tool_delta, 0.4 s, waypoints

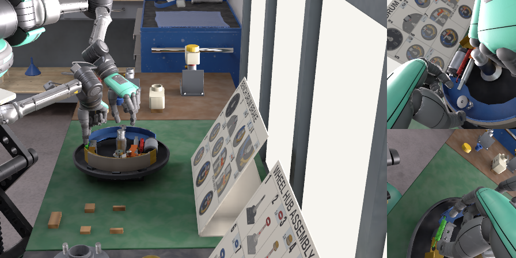R -289 688 1560, -5 100 -1, -5 1 100, 28, tips 16 17 125, 15 76 125, 6 44 66, -10 42 58, -22 41 53. L -192 676 1653, 10 99 -7, -79 12 60, 28, tips 15 -17 125, 15 -77 125, 6 -44 74, -10 -40 66, -21 -39 60. Base. Camera 800, 1 39 92, 100 -2 0

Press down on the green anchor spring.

R500500497500500500501t499499500i500501501m500499508r500498508l501498506 L500500500500500500501t500500500m500500500r500500500l500500500 B500500500
